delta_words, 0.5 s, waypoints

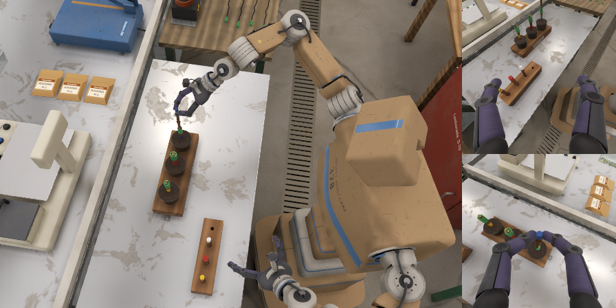R -139 1107 750, -69 70 -20, -29 -1 96, 6, tips 0 -11 146, 0 11 146. L 108 1102 270, -40 61 68, 87 0 50, 126, tips 0 75 146, 0 -74 147. Base. Camera 1387, 3 88 47, 100 -4 0

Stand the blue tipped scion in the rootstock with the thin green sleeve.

R down 1 open 11t500495500i500505501 L right 0 tipaway 0 B500500500
